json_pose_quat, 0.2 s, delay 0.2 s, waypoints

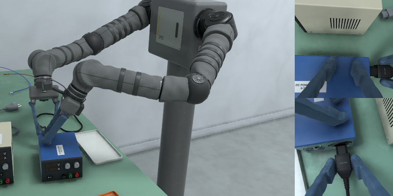R 692 113 58, 13 48 -86, 97 -26 0, 28. L 723 213 91, 48 -20 -85, -38 -92 0, 30. Camera 1061 1233 635, -54 -76 -35, -83 55 7
{"right": {"position": [0.692, 0.113, 0.058], "rotation": [0.157, -0.766, -0.588, -0.208], "gripper": 0.028}, "left": {"position": [0.723, 0.213, 0.091], "rotation": [0.053, 0.944, -0.186, 0.267], "gripper": 0.030}}

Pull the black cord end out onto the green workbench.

{"right": {"position": [0.686, 0.093, 0.022], "rotation": [0.122, -0.778, -0.596, -0.158], "gripper": 0.000}, "left": {"position": [0.723, 0.213, 0.087], "rotation": [0.049, 0.948, -0.184, 0.256]}}
